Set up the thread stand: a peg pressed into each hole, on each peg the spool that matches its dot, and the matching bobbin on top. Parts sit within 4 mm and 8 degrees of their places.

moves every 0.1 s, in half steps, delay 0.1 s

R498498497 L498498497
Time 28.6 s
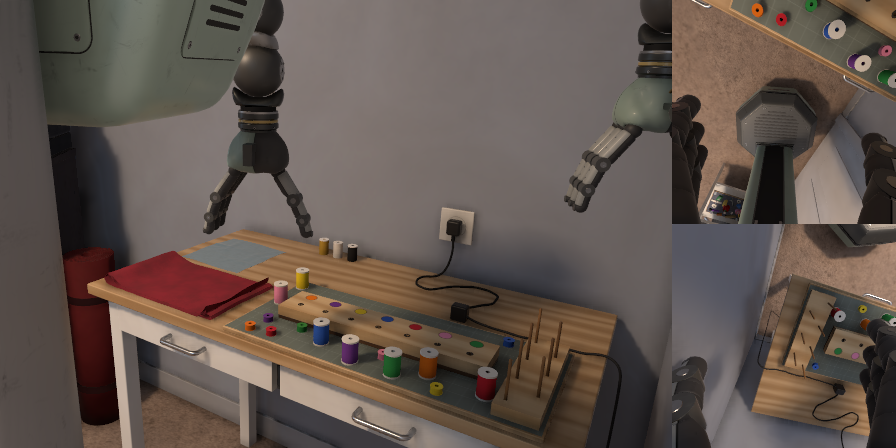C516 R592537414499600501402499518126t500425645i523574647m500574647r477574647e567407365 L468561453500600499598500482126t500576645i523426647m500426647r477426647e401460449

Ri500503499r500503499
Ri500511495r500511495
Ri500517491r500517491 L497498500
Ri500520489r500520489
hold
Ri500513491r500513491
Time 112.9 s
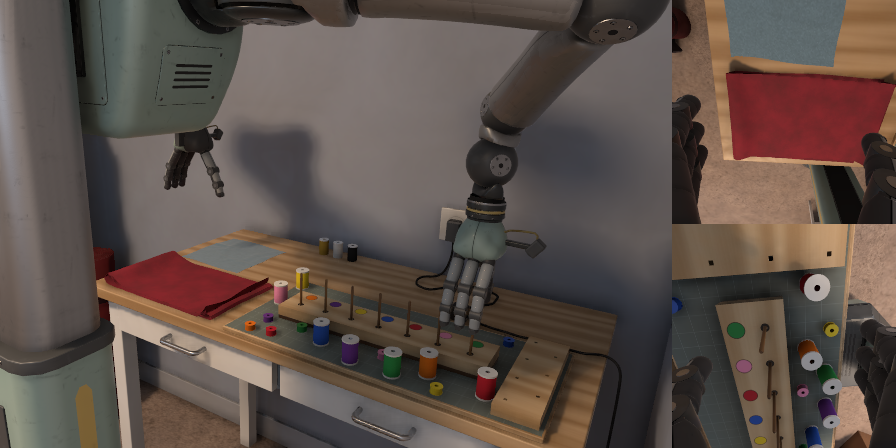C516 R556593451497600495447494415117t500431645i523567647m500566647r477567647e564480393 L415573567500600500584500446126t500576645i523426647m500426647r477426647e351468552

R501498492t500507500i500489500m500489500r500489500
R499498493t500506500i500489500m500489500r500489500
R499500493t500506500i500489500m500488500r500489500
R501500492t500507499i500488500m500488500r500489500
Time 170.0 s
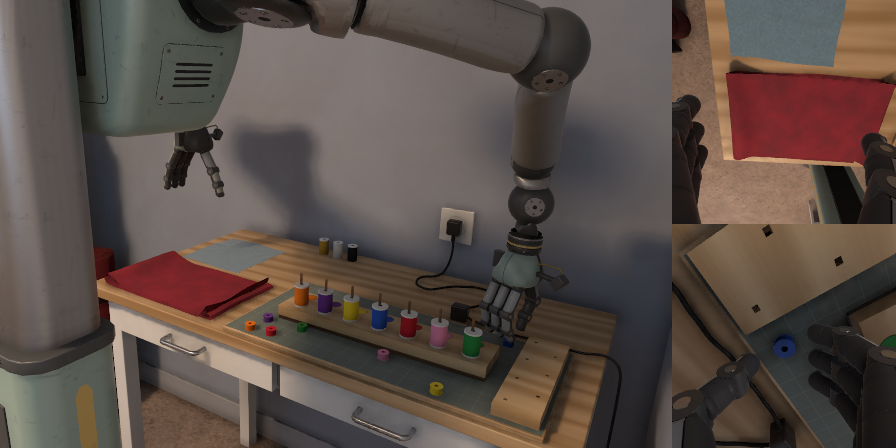C516 R582614478497600498417496445040t500471645i523527647m500528647r477528647e561493426 L415572567500600500584500446126t500576645i523426647m500426647r477426647e351468552

R498520497t500507500i500493500m500492500r500493500
R498524497t500510500i500490500m500489500r500490500
R499524498499502498500m500492500
Rt500504499i500498499m500498499r500498499
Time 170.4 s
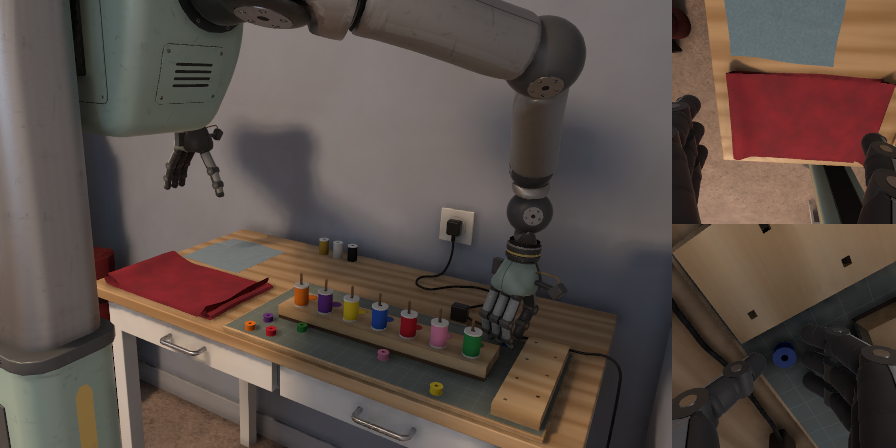C516 R582618477497600498416497445025t500477645i523521647m500520647r477521647e560496427 L415572567500600500584500446126t500576645i523426647m500426647r477426647e351468552

R499502498502500499500t500501500i500499500m500498500r500499500
R498502497t500503500i500497500m500496500r500497500
Rt500501500i500499500m500499500r500499500
Rt500505499i500498500m500497499r500498500
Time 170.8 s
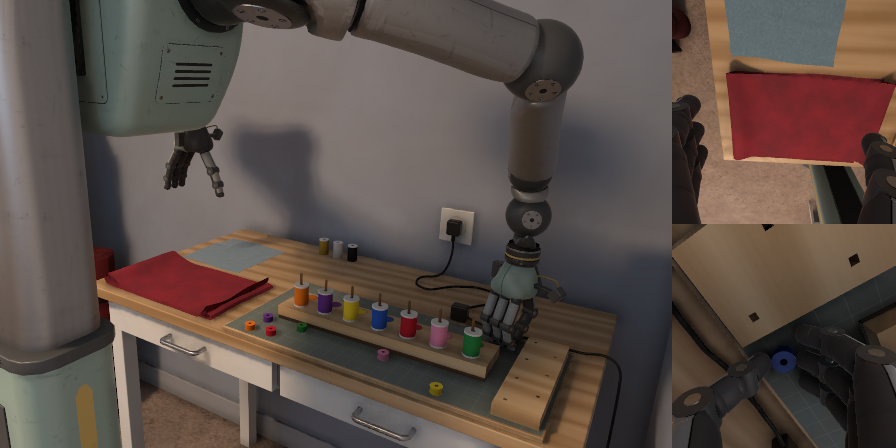C516 R582619478498600499416498446019t500480645i523518647m500517647r477518646e560497427 L415572567500600500584500446126t500576645i523426647m500426647r477426647e351468552

Ri500499499r500499499
Rt500505499i500498500m500497499r500498500
hold
Ri500499500r500499500
R496498495t500505499i500499500m500496499r500499500
R496492495
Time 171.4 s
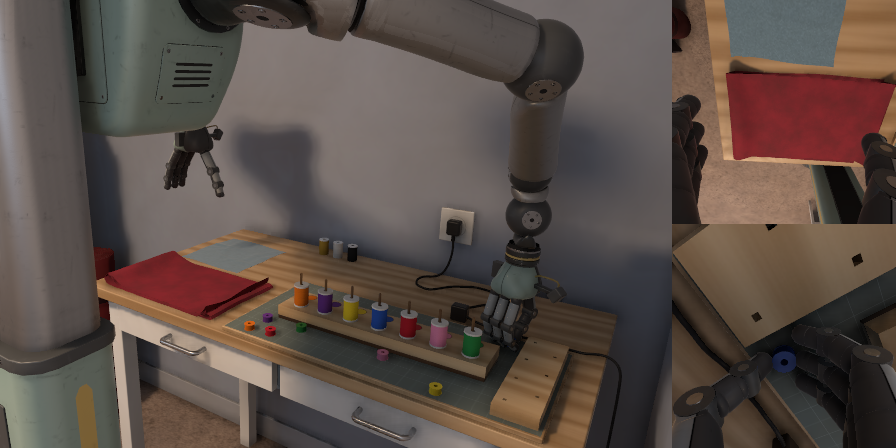C516 R582619478498600499416498446017t500482644i523515646m500517647r477516646e560497427 L415573567500600500584500446126t500576645i523426647m500426647r477426647e351468552

R498482497e503486508
R496460498500496500500i500499500m500494499r500499500
R490438497500490500500
R475422497498486501500i500499500m500494498r500499500
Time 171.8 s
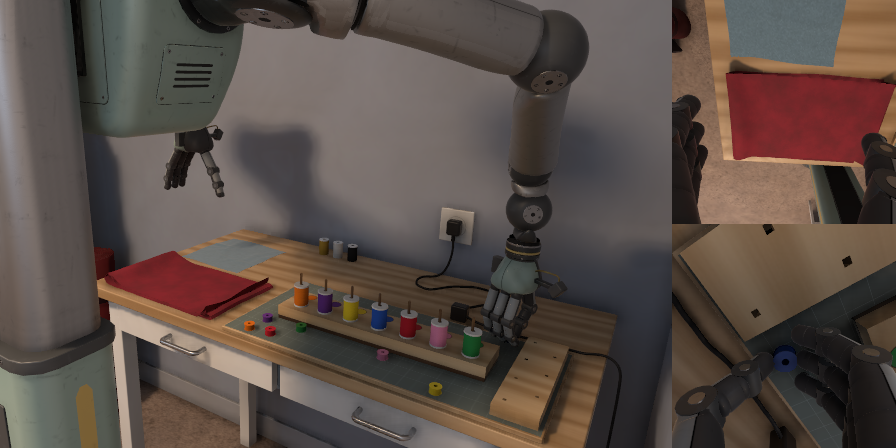C516 R582615478498600499417498444017t500483644i523515646m500518647r477515646e561493426 L415573567500600499584500446126t500576645i523426647m500426647r477426647e351468552

R456414499498484501500
R434422501500484500500
R418440498500484500500
R405460498498484501500
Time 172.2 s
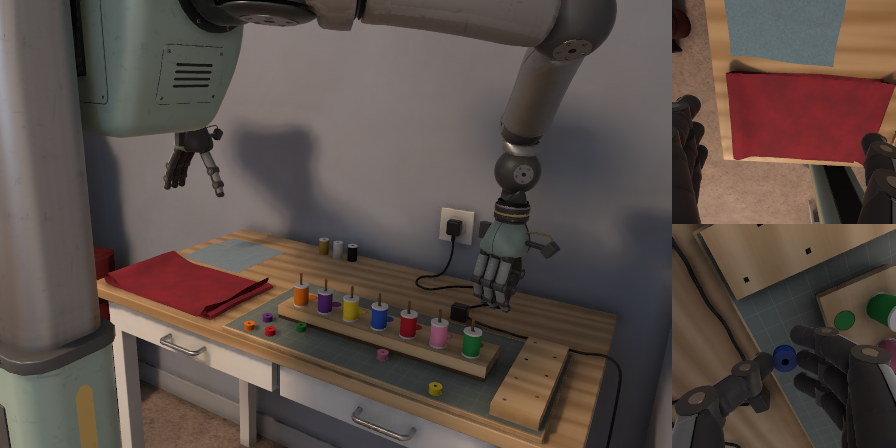C516 R573598478498600499424498436017t500483645i523514646m500517647r477514646e564483418 L415572567500600500584500446126t500576645i523426647m500426647r477426647e351468552

R400476499498484501500
R396488500498484501500
R395496499498484501500e496500531
R395500499500484500500e494504538
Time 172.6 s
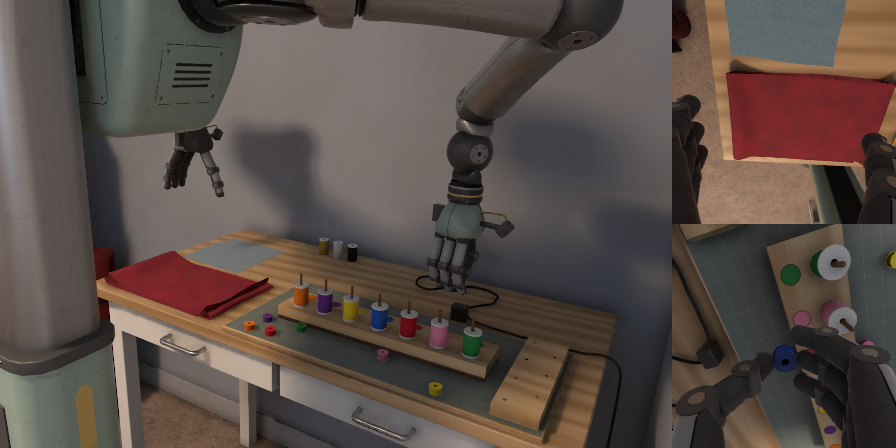C516 R551592478498600497432497427017t500483645i523514646m500517647r477514646e564481417 L415572567500600500584500446126t500576645i523426647m500426647r477426647e351468552

R395500499500484500500e492508545
R395500499498484501500e489510551
R403500500498484501500e488512553
R425502498501488502500e486512544
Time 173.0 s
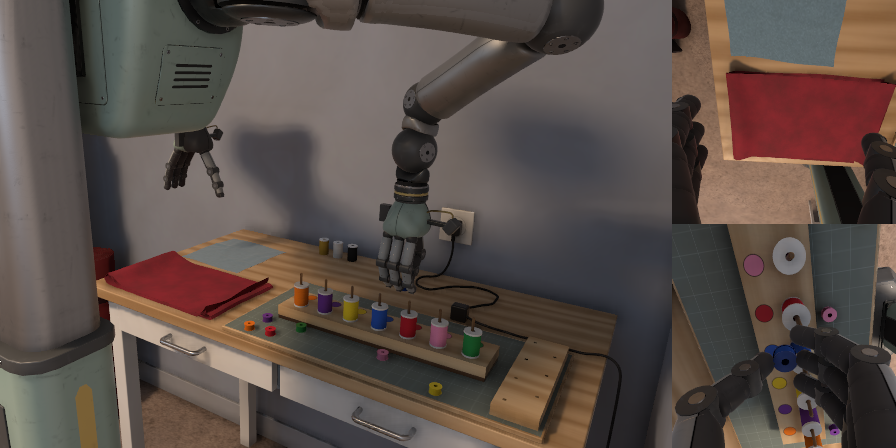C516 R528593478498600496442496419017t500483645i523514646m500517647r477514646e563483427 L415573567500600499584500446126t500576645i523426647m500426647r477426647e351468552

R452504497501492502500
R476502498
hold
hold
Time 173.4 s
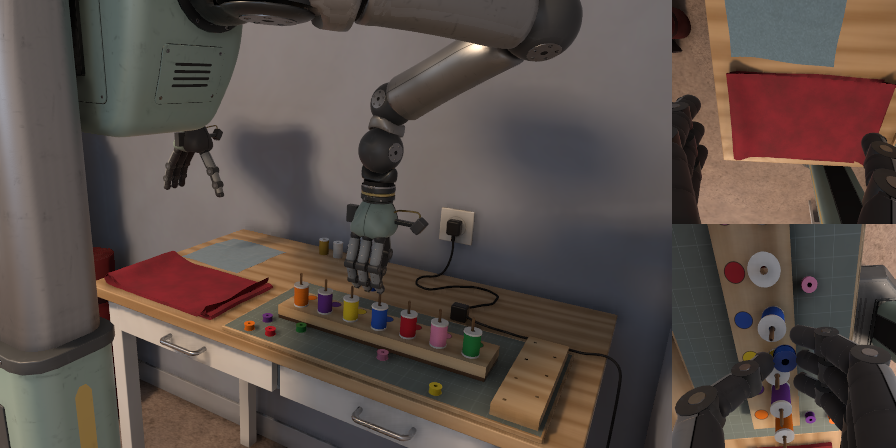C516 R516593478498600497447496415017t500483645i523514646m500517647r477514646e561484433 L415573568500600499584500446126t500576645i523426647m500426647r477426647e351468552

hold
hold
hold
R510500500
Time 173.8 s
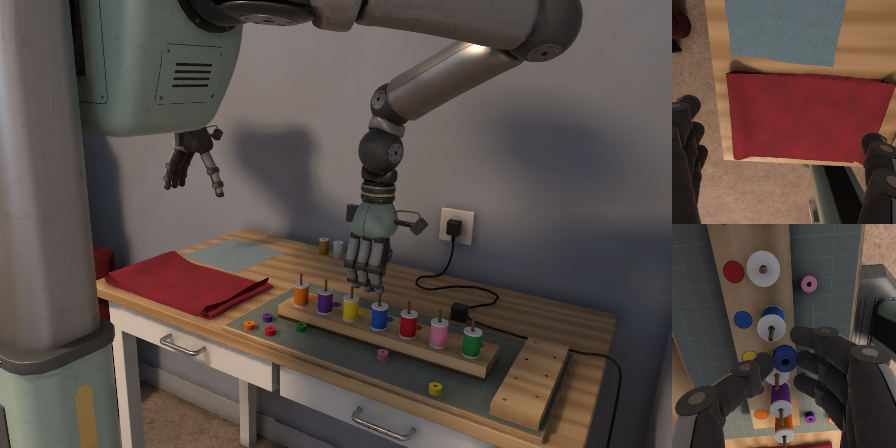C516 R516593478498600497447496415017t500483645i523514646m500517647r477514646e561484433 L415573567500600499584500446126t500576645i523426647m500426647r477426647e351468552

R520500502
R518502504
R512504503
R507506499499500498500
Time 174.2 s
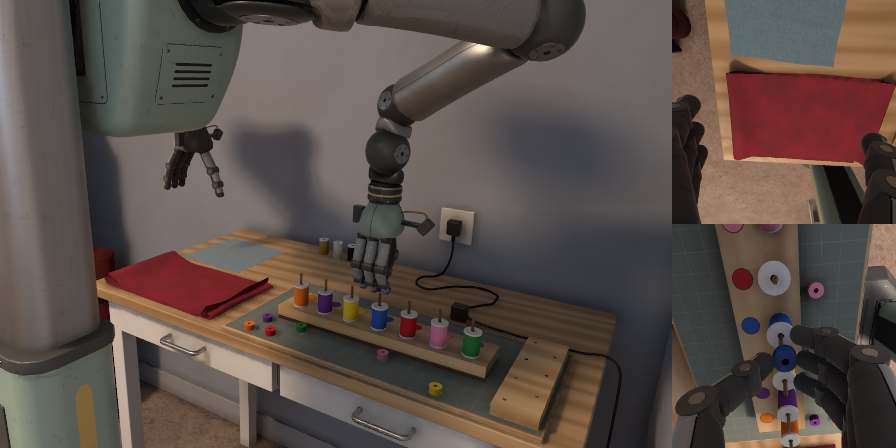C516 R519594479498600497447496415017t500483645i523514646m500517647r477514646e561484432 L415573567500600500584500446126t500576645i523426647m500426647r477426647e351468552

R502508499
R499510498
R499514498
R499522498
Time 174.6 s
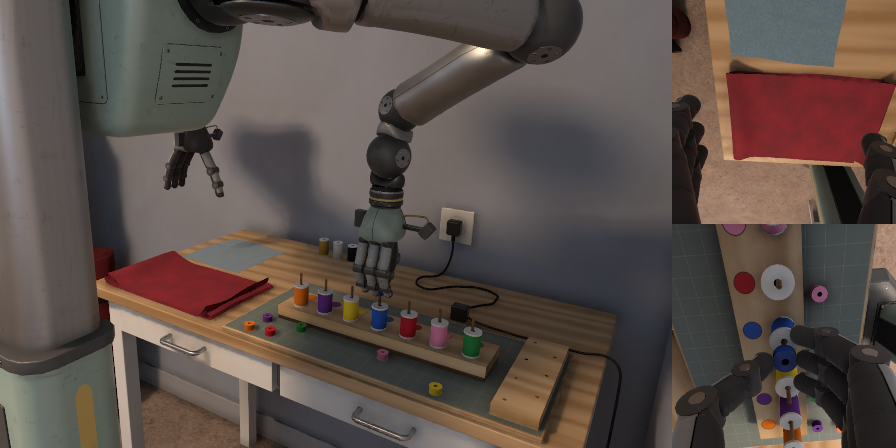C516 R520596479499600496447496415017t500483645i523514646m500517647r477514646e561485433 L415573567500600499584500446126t500576645i523426647m500426647r477426647e351468552

R499528498
R500518497
R500506497
hold
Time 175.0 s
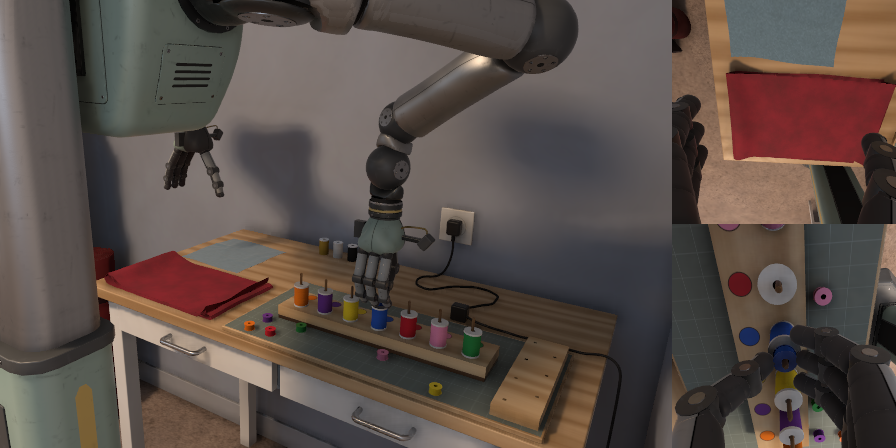C516 R520601479498600496447496415017t500483645i523514646m500517647r477514646e560488434 L415573567500600499584500446126t500576645i523426647m500426647r477426647e351468552

hold
R499500498t500503499i500499500m500495499
R499502498t500501500i500499500m500498500
Rt500499500i500501500m500501500
Rr500501500
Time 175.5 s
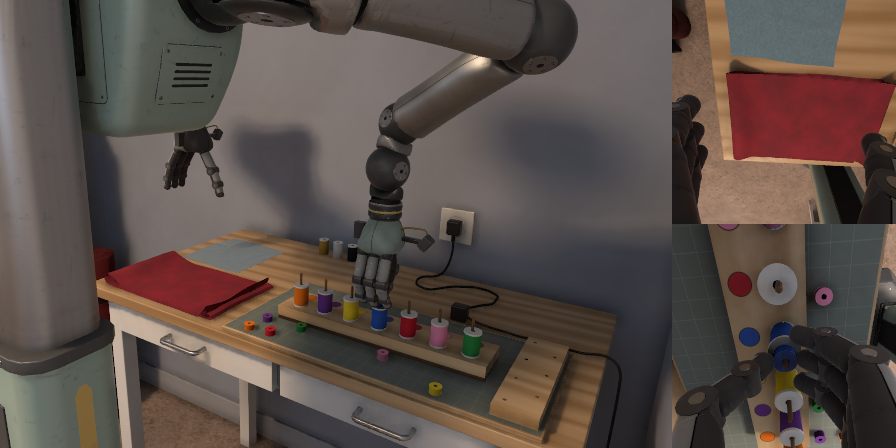C516 R520601479499600496447496415018t500483645i523513646m500518648r477514646e560488434 L415573567500600500584500446126t500576645i523426647m500426647r477426647e351468552

R499488498t500499500i500502500m500501500r500502500
R500476497t500499500i500502500
R500470497t500496500i500504500m500503500r500504500
R499468498t500493500i500508500m500506499r500507500
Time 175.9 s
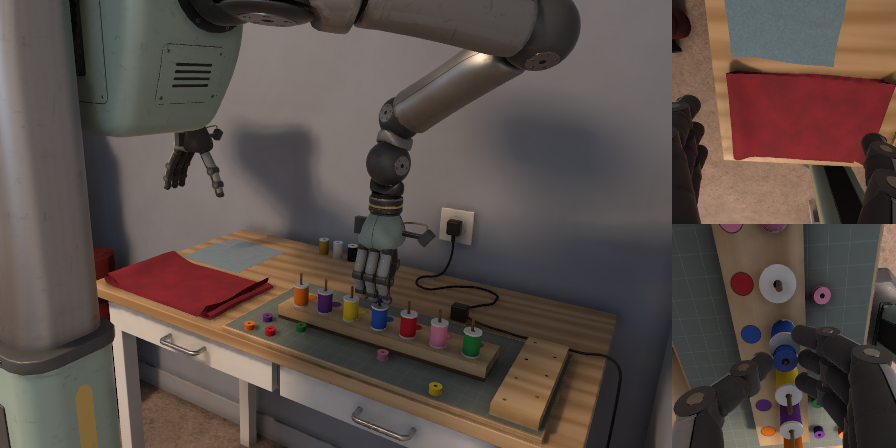C516 R520598479499600496447496415020t500481645i523515646m500519648r477516646e560487433 L415573567500600499584500446126t500576645i523426647m500426647r477426647e351468552

R499468498m500505499r500507500
R499470498i500506500
R500482497m500501500
hold
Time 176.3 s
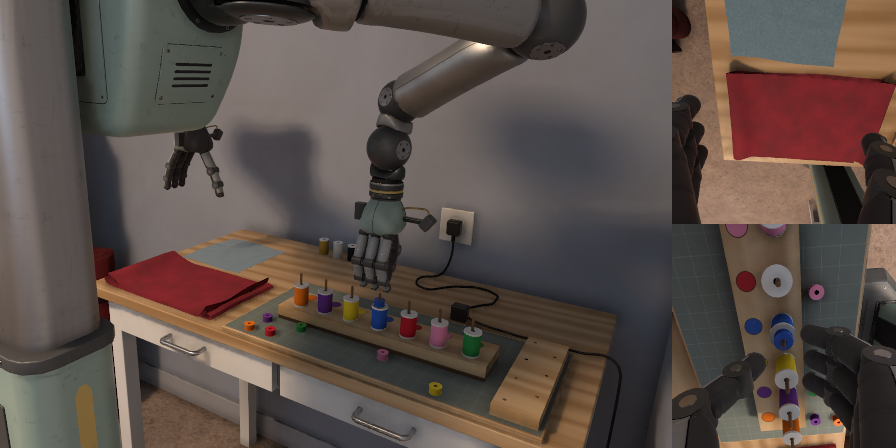C516 R520592479498600496447496415031t500475645i523523646m500524647r477523646e561484432 L415573567500600499584500446126t500576645i523426647m500426647r477426647e351468552

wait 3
Rt500497501i500504502m500502501r500505502
Rt500485504i500520504m500514503r500520504
Rt500471505i500547501m500532504r500548501
Rt500459501i500561491m500543500r500561491
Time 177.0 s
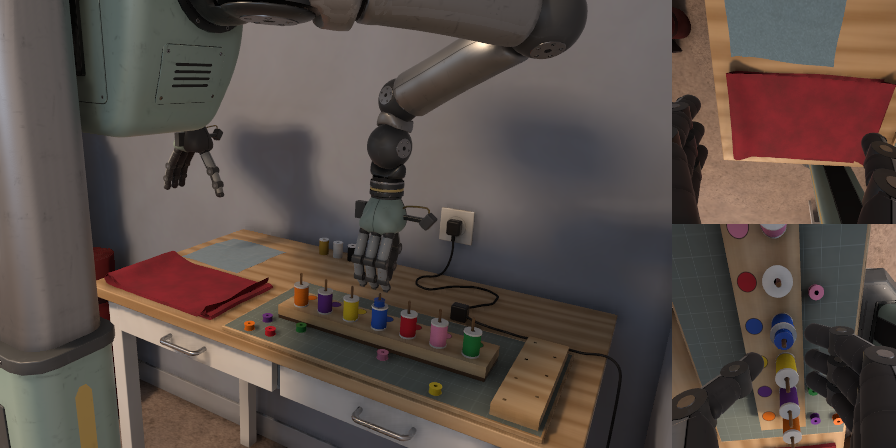C516 R520592479498600496447496415037t500472646i523528648m500527648r477528648e561483431 L415573567500600500584500446126t500576645i523426647m500426647r477426647e351468552

Rt500462497i500555483m500538496r500555483
Ri500538481m500523495r500537481
Rt500484496i500519487
Rt500491497i500510492r500511492
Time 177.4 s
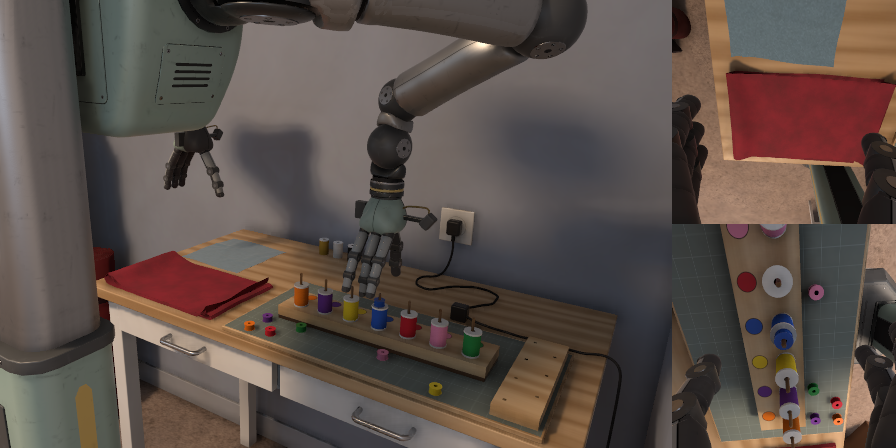C516 R520592479498600496447496415120t500433647i523592637m500570648r477591638e561483431 L415573567500600499584500446126t500576645i523426647m500426647r477426647e351468552

Ri500505496
hold
R494498499t500503500m500496500
R489498499t500507500m500493500
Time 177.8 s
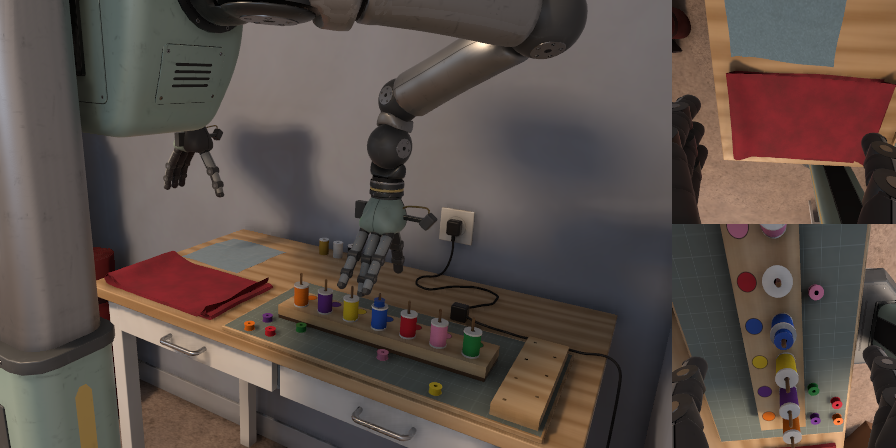C516 R520592479498600496447496415126t500425645i523603629m500574647r477603629e561483431 L415573567500600499584500446126t500576645i523426647m500426647r477426647e351468552

R484500500500498500500t500511500m500490500
R483500501t500511500m500489500
R478498502500496500500t500510500m500489500
R471498502t500508500m500489500e491498527
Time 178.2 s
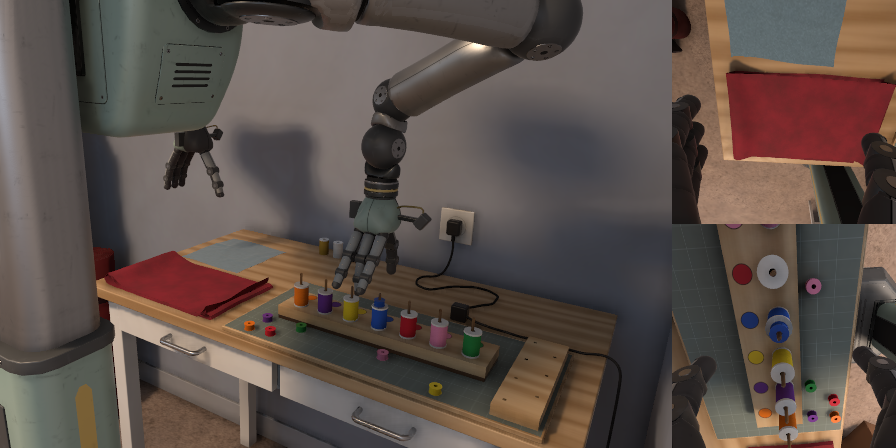C516 R517592479498600496448496415111t500435645i523603629m500563647r477602629e560484434 L415573567500600500584500446126t500576645i523426647m500426647r477426647e351468552

R464498503501496502500t500506500m500489500
R460498504503494500500t500506500m500489500
R457500503502494499500t500506500m500489500
R457500503500494500500t500507499m500488500
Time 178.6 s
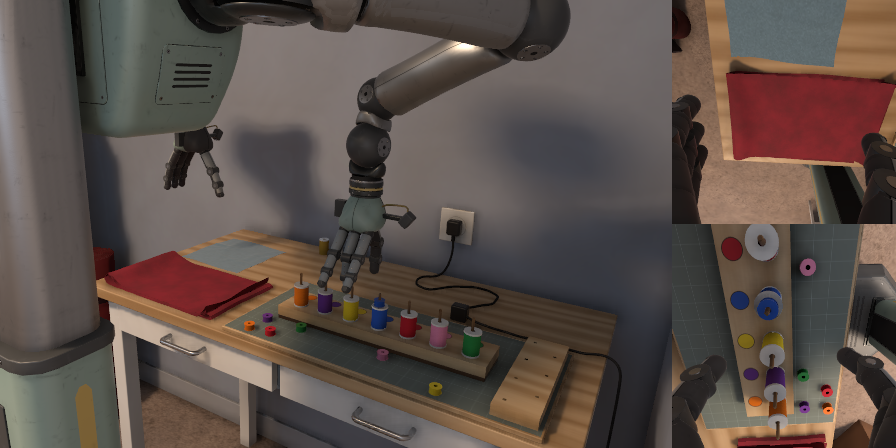C516 R509591480498600497451496413090t500442646i523603629m500550647r477602629e559484439 L415573567500600499584500446126t500576645i523426647m500426647r477426647e351468552

R457498503500494500500t500508499m500488500
R455498505500494500500t500509500m500488500
R455500505500494500500t500509500m500488500
R457500503500494500500t500509500m500488500
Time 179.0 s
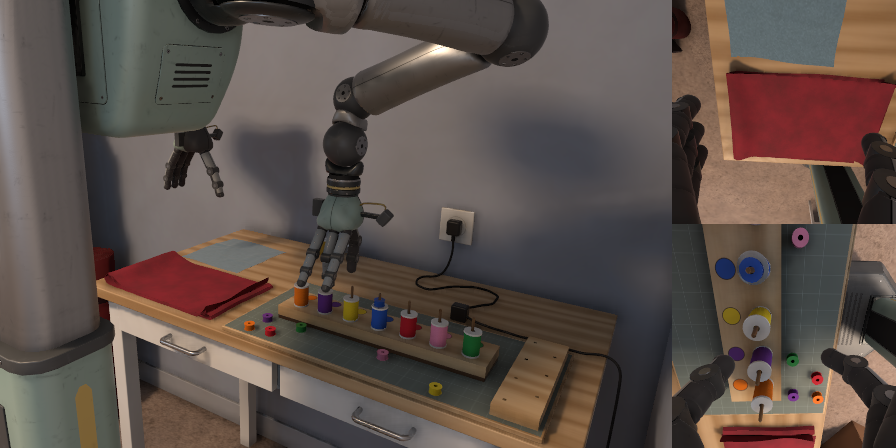C516 R500592482499600496455496411069t500450645i523603629m500537647r477602629e555486447 L415573567500600500584500446126t500576645i523426647m500426647r477426647e351468552

R457498503500494500500t500509500m500495500
R457498503500492500500t500509500m500495500
R456500502501494502500t500510500m500496500
R454502503501494502500t500511500
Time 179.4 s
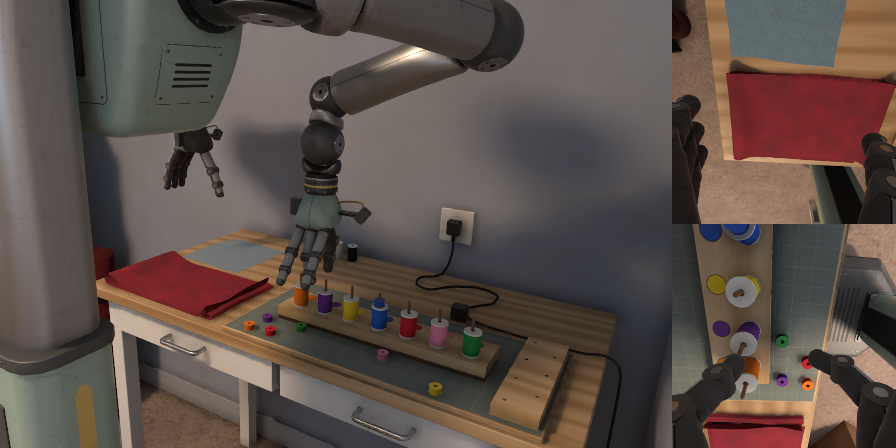C516 R490592483499600496460496409051t500459645i523603629m500528647r477602629e549488455 L415573567500600499584500446126t500576645i523426647m500426647r477426647e351468552

R457502503500494500500t500512500
R458504505502494499500t500504499m500493498e468506537
R458506505502494499500t500514496i500497502m500478492r500498502e467508536
R457508503500494500500t500502500i500499500m500501500r500500499e467510533
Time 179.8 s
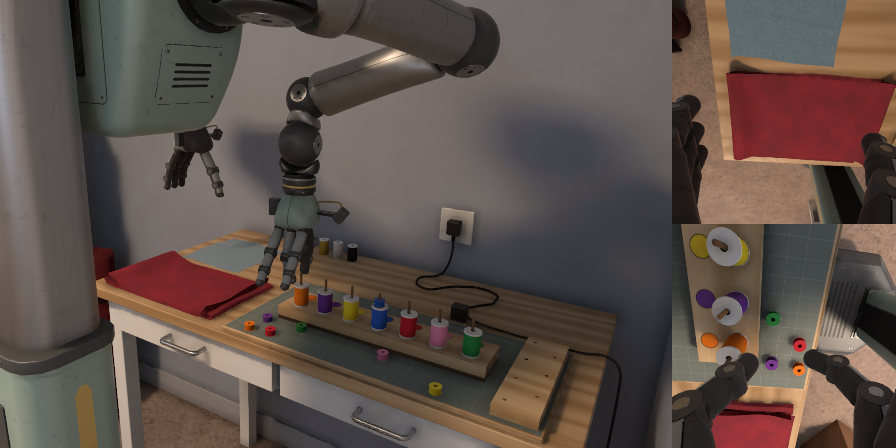C516 R480592484499600497464497407035t500470645i523603629m500523647r477602629e543490463 L415573568500600499584500446126t500576645i523426647m500426647r477426647e351468552

R458512502500494500500t500503500i500500499m500500501
R461516502501494502500i500502498m500512504
R464520503501494502500t500500501
R464522503500494500500r500502498
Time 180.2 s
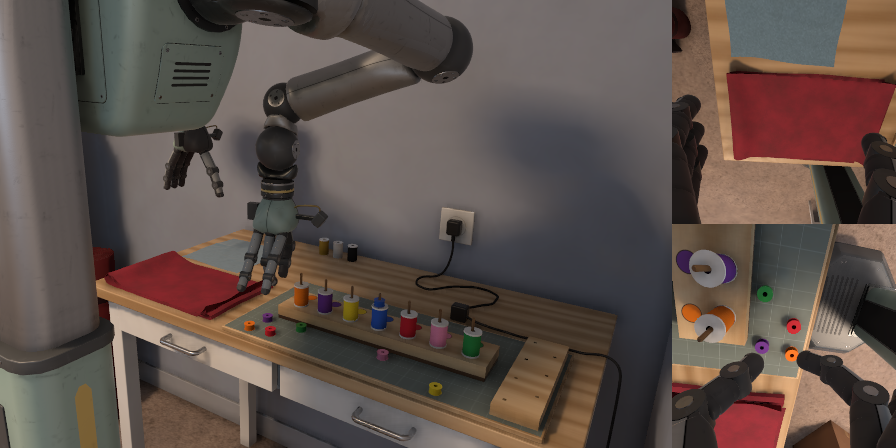C516 R470595485499600497468497405027t500474644i523601629m500519646r477599632e536494470 L415573568500600499584500446126t500576645i523426647m500426647r477426647e351468552

R466524501500494500500
R471528502500494500500r500502498
R477532500500494500500
R480534500503494500500r500502498
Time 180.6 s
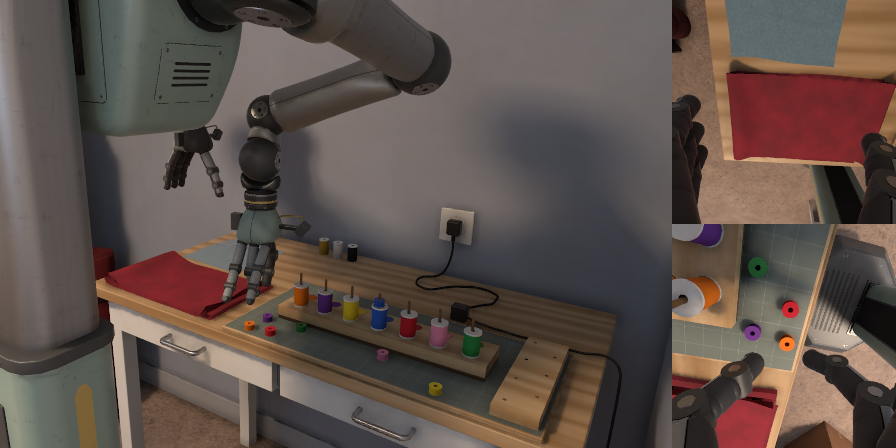C516 R463601486499600496473496404031t500474645i523602629m500523647r477598634e529499474 L415573568500600499584500446126t500576645i523426647m500426647r477426647e351468552

R484534500503494500500
R487534500500494500500
R489528499
R496520498501498502500
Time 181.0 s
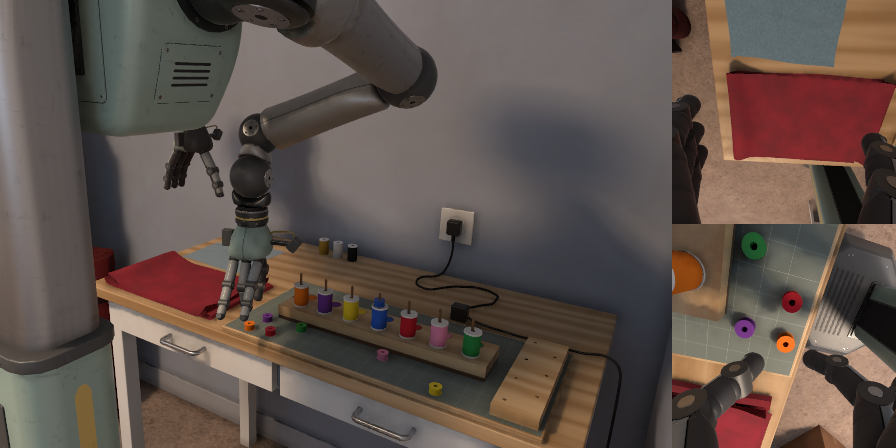C516 R459609487500600497477497403031t500474645i523602629m500523647r477596635e524504475 L415573567500600499584500446126t500576645i523426647m500426647r477426647e351468552

R500516497501498502500
R500516497500498500500
R499510498
R499504498
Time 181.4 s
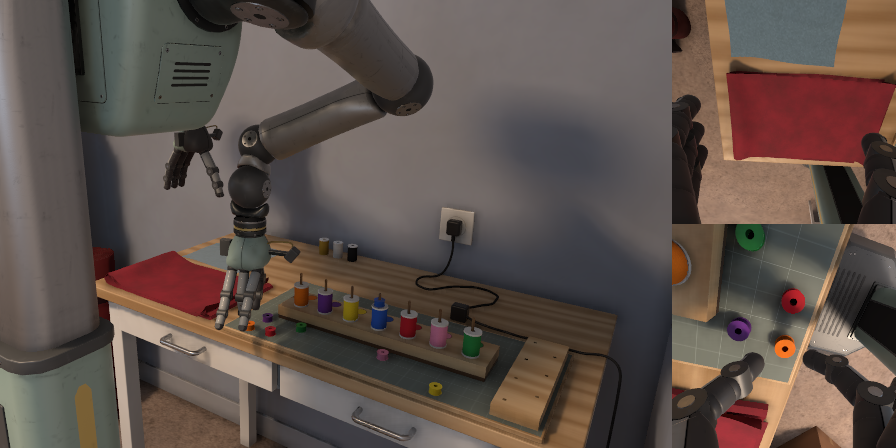C516 R459613487499600497479497402031t500474645i523602629m500523647r477596635e523507475 L415573568500600499584500446126t500576645i523426647m500426647r477426647e351468552

hold
hold
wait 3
R503498498
hold
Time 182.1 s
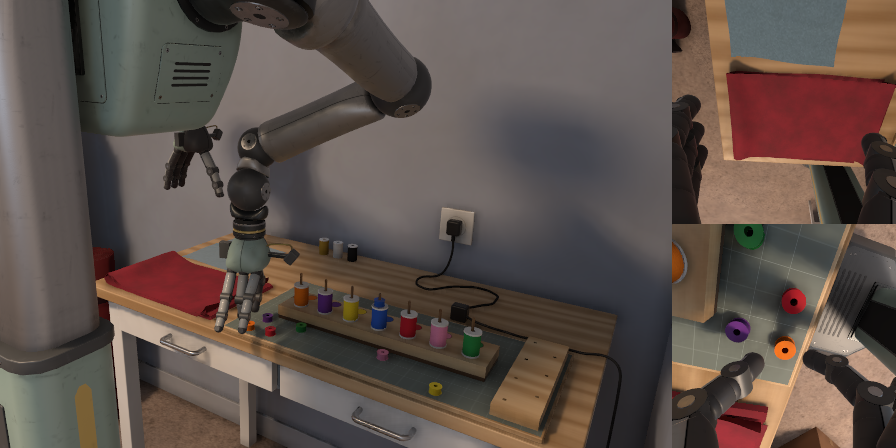C516 R458614487499600497479497402031t500474645i523602629m500523647r477596635e523507475 L415573568500600499584500446126t500576645i523426647m500426647r477426647e351468552

hold
hold
R499510498500498500500t500504500m500496500r500507494
R498522497t500505500m500495500
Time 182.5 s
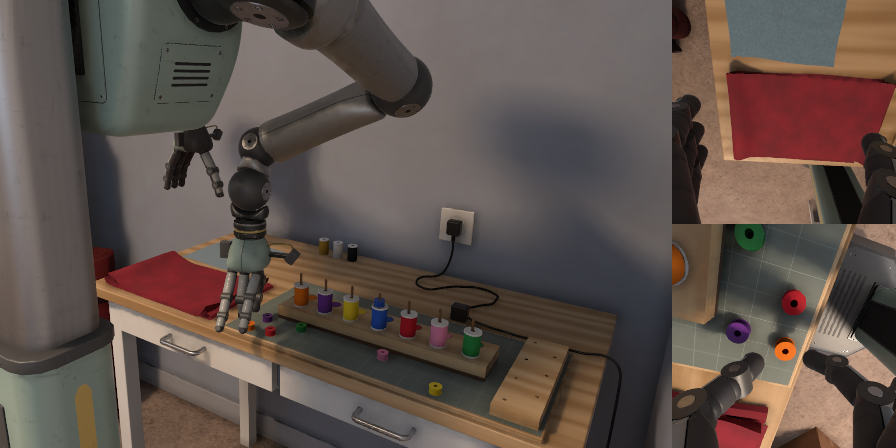C516 R459614487499600497479497402031t500474645i523602629m500523647r477596635e523507475 L415573568500600499584500446126t500576645i523426647m500426647r477426647e351468552

R498526497t500505500m500495500
R498524497503500500500t500505500m500495500
R500514497t500505500m500495500
Rt500501500m500499500
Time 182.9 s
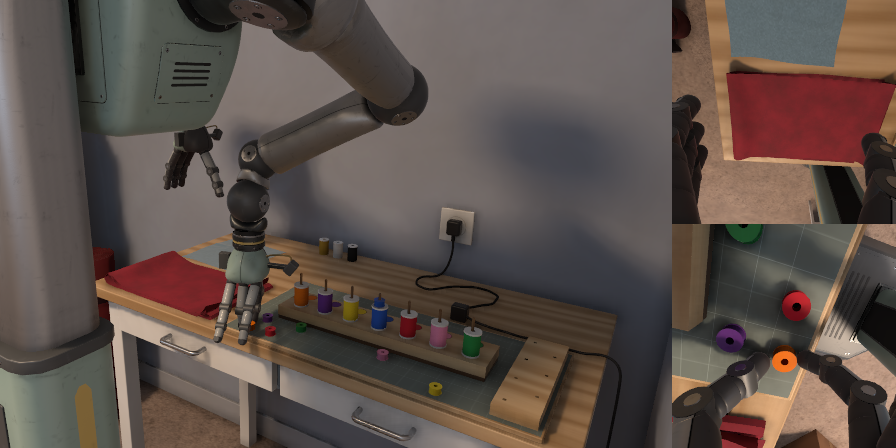C516 R458619487499600498480498402020t500480645i523602629m500518647r477600631e521510474 L415573568500600499584500446126t500576645i523426647m500426647r477426647e351468552

Rt500504499i500499502m500494498r500501499
Rt500506498i500496504m500492497r500497502
Ri500494505r500495504
R501500494i500494505r500494504
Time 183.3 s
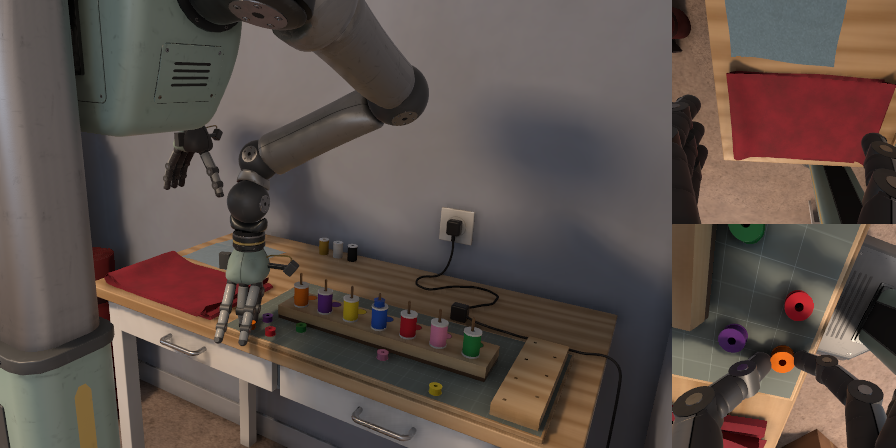C516 R458620487499600498480498402016t500481645i523601631m500515646r477598634e522511474 L415573568500600499584500446126t500576645i523426647m500426647r477426647e351468553

R501494494i500494505r500497502
R500484497i500494505r500499501
R500464500500506500500i500493505r500501499
R504448499500512500500e512468509
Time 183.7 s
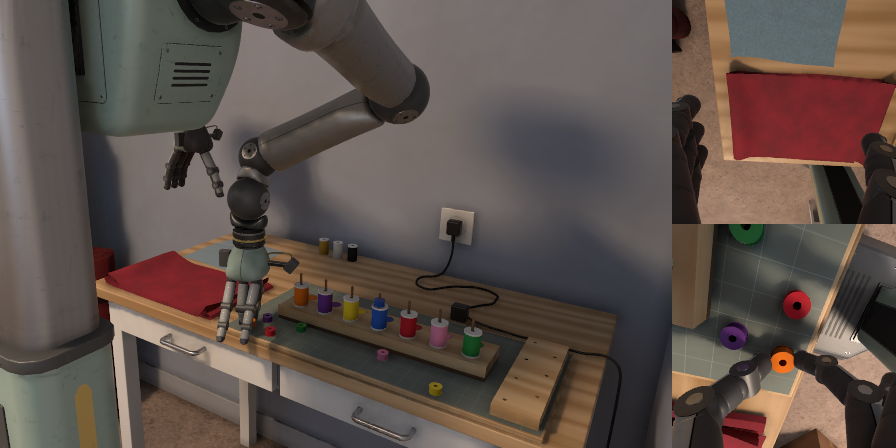C516 R458617487499600498479498402016t500481645i523594636m500515646r477590640e522510474 L415573567500600499584500446126t500576645i523426647m500426647r477426647e351468553

R512430506498518501500
R523420513498522501500i500497502r500498501
R538424523499522498500i500496502r500496503
R552438531499522498500e533428497
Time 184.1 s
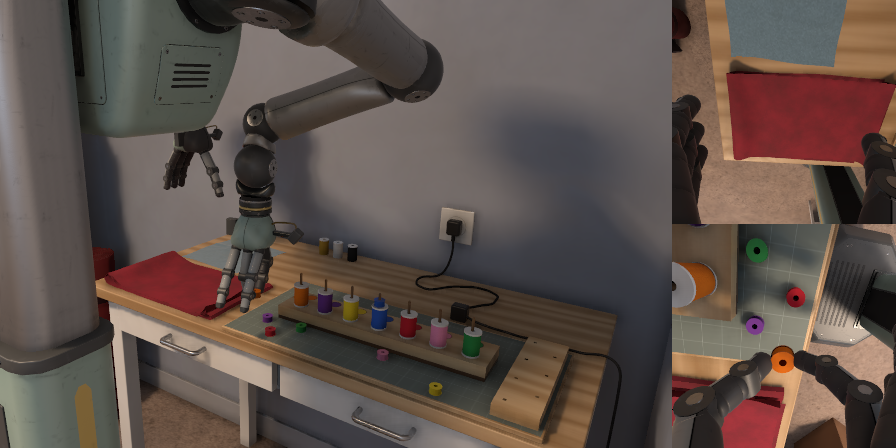C516 R462602489498600497465497406016t500482645i523589640m500515646r477590639e527501475 L415573568500600499584500446126t500576645i523426647m500426647r477426647e351468552

R562458538498524501500e535432490
R563476542498522501500i500497501r500501499
R550490532498516501500i500497502r500503498
R533496520500510500500
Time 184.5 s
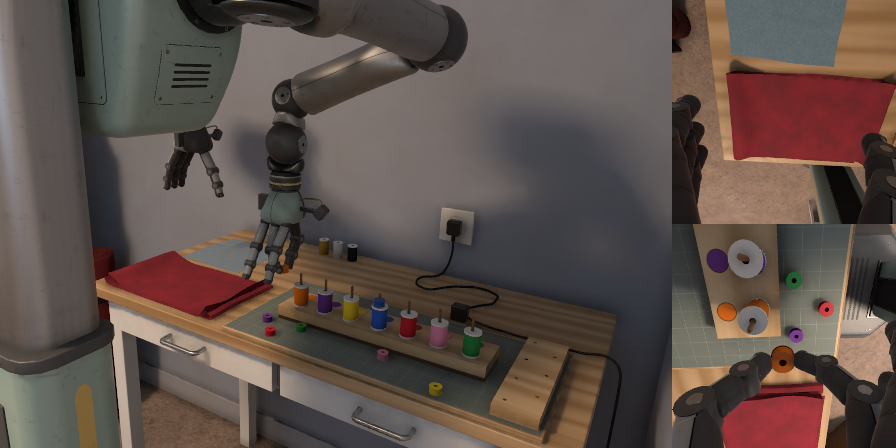C516 R475594499498600497450496413016t500482645i523584642m500515646r477588641e535489472 L415573568500600499584500446126t500576645i523426647m500426647r477426647e351468552

R516498508r500500499
Rr500501499
Rr500500499
Ri500500499r500496502
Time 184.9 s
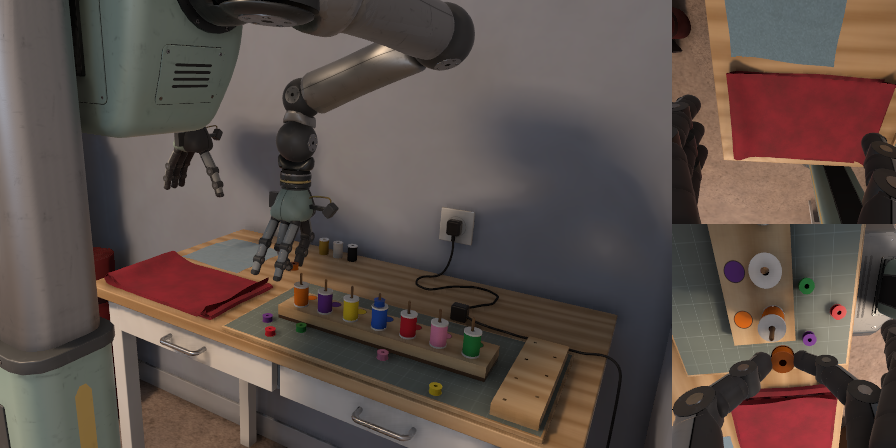C516 R478593500498600497448496415016t500482645i523583643m500515646r477589639e537488470 L415573568500600499584500446126t500576645i523426647m500426647r477426647e351468552

R502500499
R512500499r500494504
R519502498
R517502499
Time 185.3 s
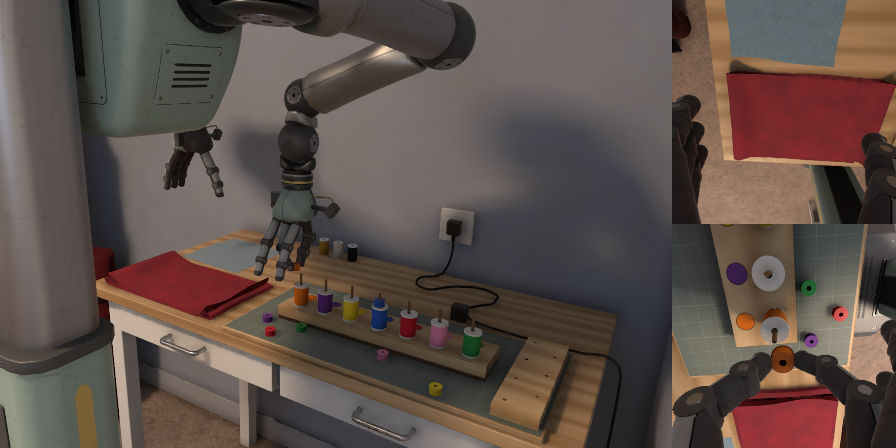C516 R479594501498600497448496415016t500482645i523582643m500515646r477585642e537488470 L415573568500600499584500446126t500576645i523426647m500426647r477426647e351468552

R512504499
R508506497
R503508498i500499501r500501499
R502510499
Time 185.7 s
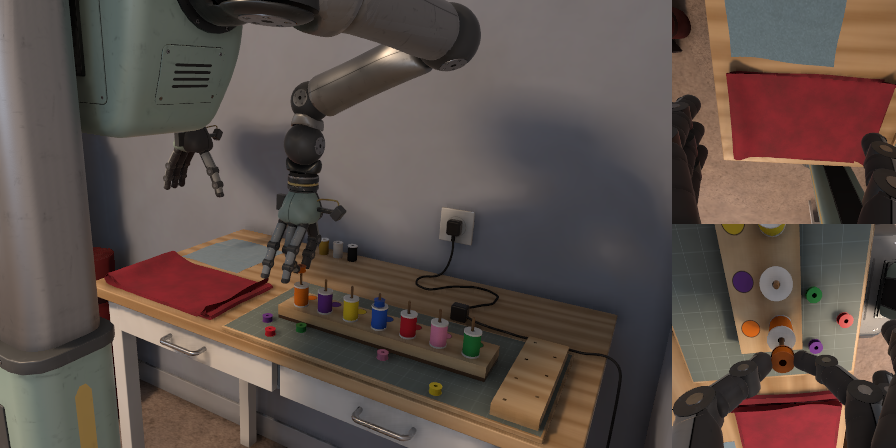C516 R482595501498600497448496415016t500482645i523583642m500515646r477583643e538488469 L415573568500600499584500446126t500576645i523426647m500426647r477426647e351468552

R500514497
R500524497r500499500
R500528497
R500518497
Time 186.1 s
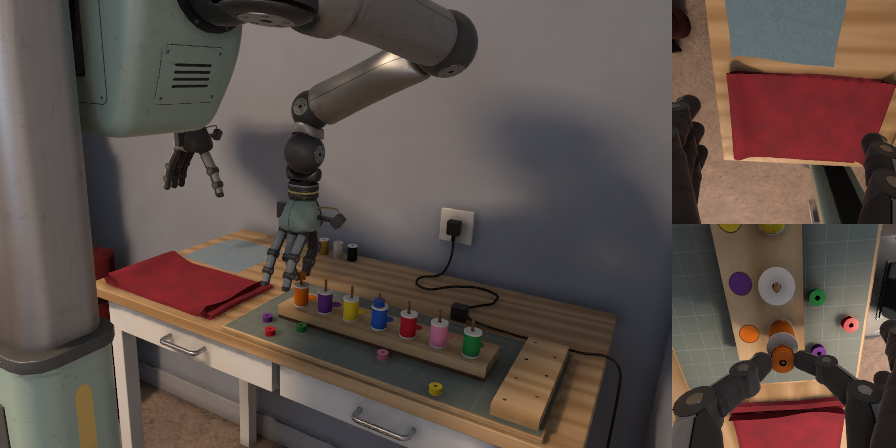C516 R482600501498600497448496415016t500482645i523582643m500515646r477583642e538491469 L415573568500600499584500446126t500576645i523426647m500426647r477426647e351468552

hold
hold
hold
R500500497t500503499m500497499
R500502497t500499500m500499500
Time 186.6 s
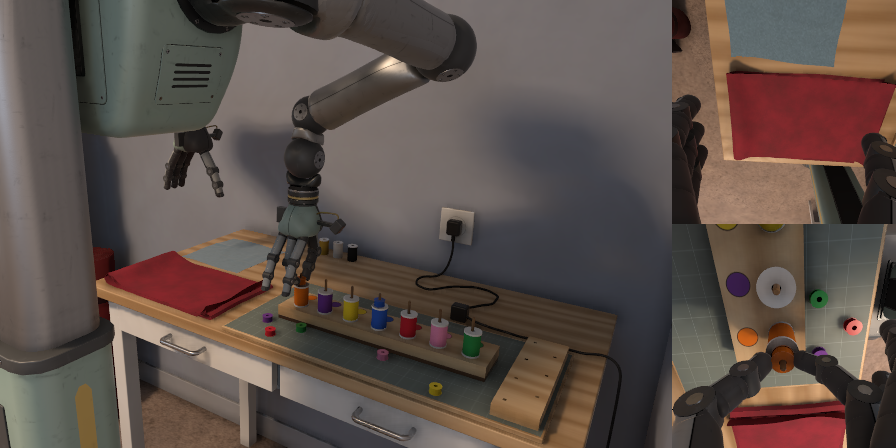C516 R482601501498600497448496415016t500482645i523582643m500515646r477582643e537492469 L415573568500600499584500446126t500576645i523426647m500426647r477426647e351468552

R500502497m500501500
R499498498t500499500
R500488497t500499500m500501500
R500474497t500498500m500501500
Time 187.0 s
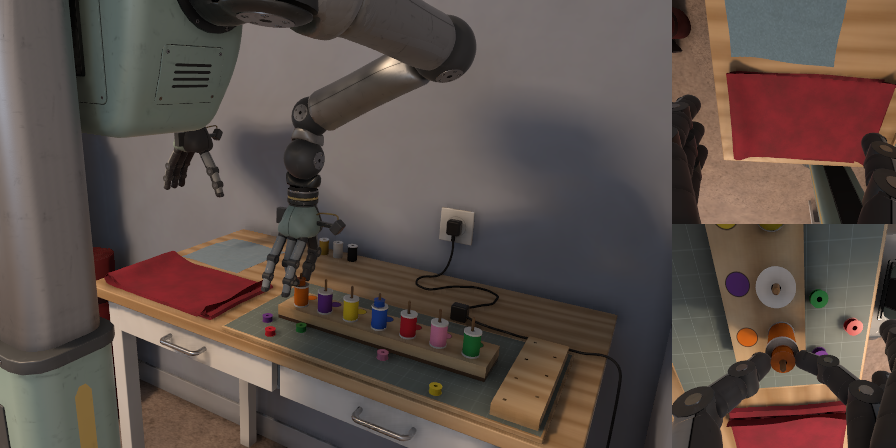C516 R482601501498600497448496415018t500480645i523582643m500516646r477582643e537493469 L415573568500600499584500446126t500576645i523426647m500426647r477426647e351468552

R495458497500492500500t500494500i500501499m500505500r500501499
R484452492500484500500i500511494m500507500r500510494
R458472485500478500500t500496500i500515490r500515491
R436502479500474500500i500516490r500515490
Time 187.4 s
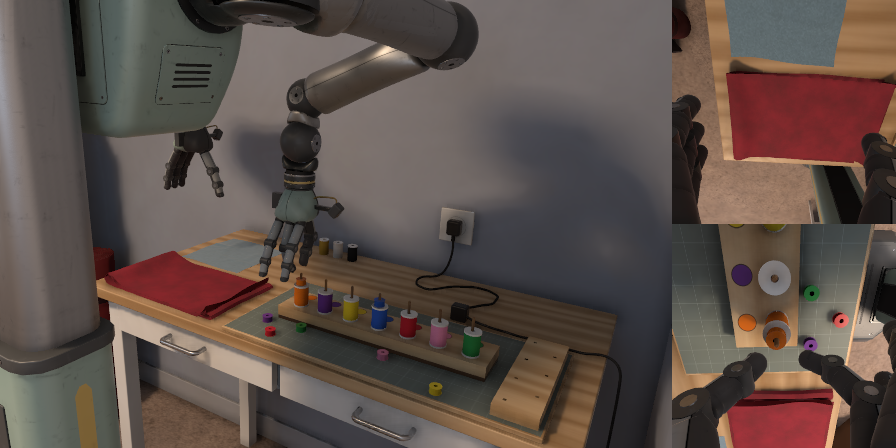C516 R479593500498600497455496411028t500476645i523587641m500521646r477587640e538488469 L415573567500600499584500446126t500576645i523426647m500426647r477426647e351468552

R440536481502472499500i500511491r500511492
R455564485502470499500i500507494r500507494e457536526
R474576490500472500500i500503497
R488576491500474500500i500502498
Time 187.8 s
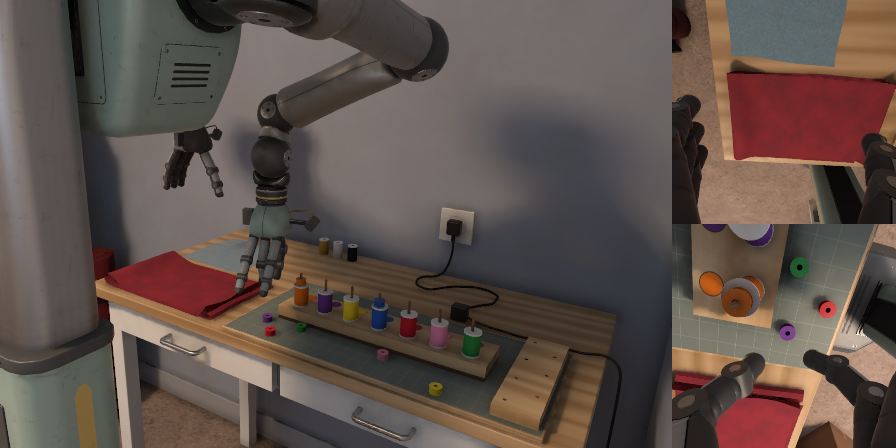C516 R467603497499600497476497403031t500475645i523598633m500524647r477600631e529493476 L415573568500600499584500446126t500576645i523426647m500426647r477426647e351468552

R495558494500482500500i500502498
R499536496501488502500
R502514499i500505495
R500502497r500501500
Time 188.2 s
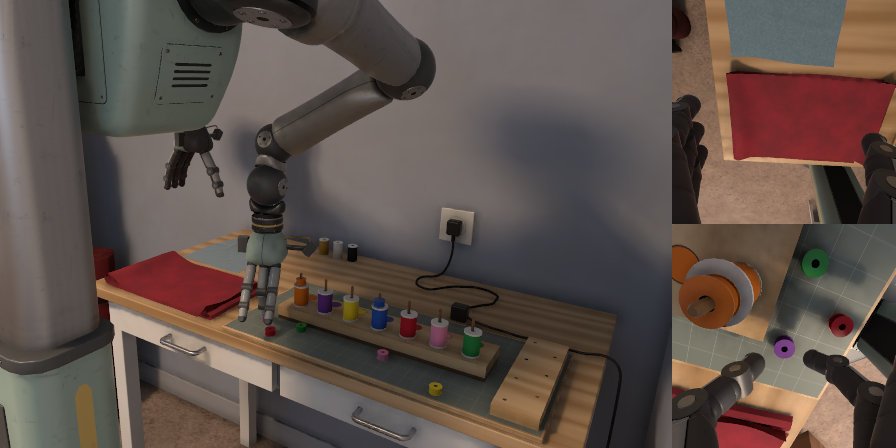C516 R466614496499600497488497401031t500475645i523596634m500524647r477602629e524500477 L415573568500600499584500446126t500576645i523426647m500426647r477426647e351468552

hold
hold
R500510497t500501500m500498500
R500520497502500499500t500505500m500495500
R500524497
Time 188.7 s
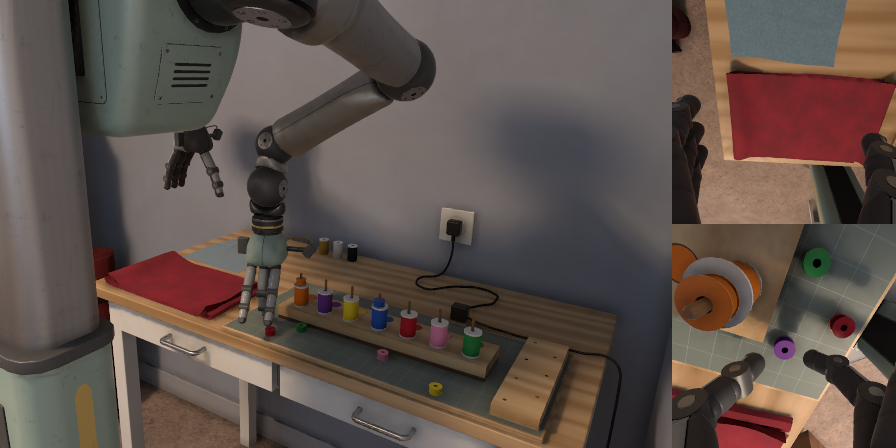C516 R466615496499600497488497401031t500475645i523598633m500524647r477603629e524501477 L415573568500600499584500446126t500576645i523426647m500426647r477426647e351468552

R502522499m500495500
R500514497t500505500m500495500
Rt500505500m500495500
hold
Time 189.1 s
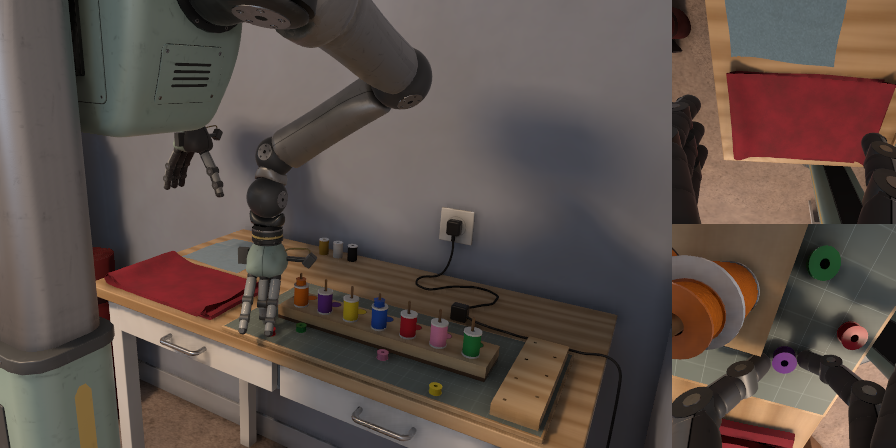C516 R466619496500600498488498401020t500480645i523598633m500518647r477603629e523504476 L415573568500600499584500446126t500576645i523426647m500426647r477426647e351468552

Rt500502499i500504496m500496498r500499501
Rt500504498i500501499m500492497r500495504
R499500496i500498502r500494505
R500494497t500505499i500496503m500492498r500494505
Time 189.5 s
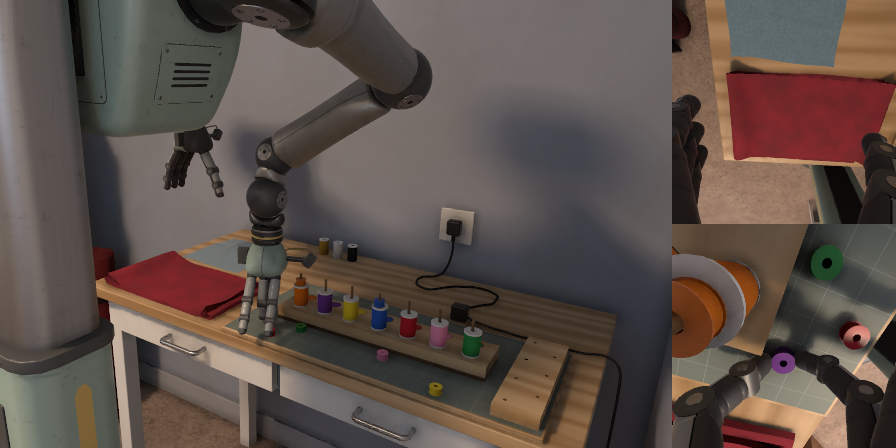C516 R466619496500600498488498401017t500481645i523597634m500516646r477602630e523504476 L415573568500600499584500446126t500576645i523426647m500426647r477426647e351468552

R500482497r500494505
R503462498499508498500t500504499m500495498r500494505
R505446496500516500500t500503499i500498501m500496498r500495504
R515428496500522500500r500499501
